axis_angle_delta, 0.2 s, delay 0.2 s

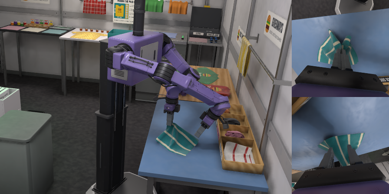R 507 -83 899, -44 -3 -90, 8 -100 0, 44. L 340 -99 911, 0 1 -100, -11 99 1, 4. Base. Camera 1006 -1599 1709, -45 81 -37, 86 50 6

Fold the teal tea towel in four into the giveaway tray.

right position: -0.9 0.6 -0.6; rotation: 0.00 0.00 1.00 2.1; gripper: 5.4
left position: 0.0 0.0 0.0; gripper: 0.5
